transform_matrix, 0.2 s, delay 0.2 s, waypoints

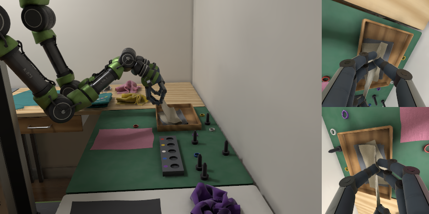R 635 48 121, 35 0 -94, -94 0 -35, 0, tips 0 -1 144, 12 12 144, -12 6 147. L 634 195 122, 34 0 -94, 93 16 34, 0, tips 0 5 146, 12 -5 148, -12 -4 147. Base. Camera 590 -1149 509, 4 94 -33, 100 -5 -2
right matrix: -0.003 -0.938 0.345 0.635 -1.000 0.002 -0.002 0.048 0.001 -0.345 -0.938 0.121; gripper: 0.000; thumb: 0.000 -0.001 0.144; index: 0.012 0.012 0.144; middle: -0.012 0.006 0.147
left matrix: -0.148 0.929 0.340 0.634 0.987 0.159 -0.003 0.195 -0.057 0.336 -0.940 0.122; gripper: 0.000; thumb: 0.000 0.005 0.146; index: 0.012 -0.005 0.148; middle: -0.012 -0.004 0.147
base: 0.000 0.000 0.000

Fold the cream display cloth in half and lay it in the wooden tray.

right matrix: -0.003 -0.942 0.337 0.637 -1.000 0.003 -0.001 0.047 0.000 -0.337 -0.942 0.125; thumb: 0.000 0.009 0.139; index: 0.012 0.010 0.143; middle: -0.012 -0.007 0.141
left matrix: -0.149 0.929 0.340 0.636 0.987 0.159 -0.003 0.195 -0.056 0.335 -0.941 0.126; thumb: 0.000 -0.010 0.138; index: 0.012 0.009 0.141; middle: -0.012 0.009 0.141
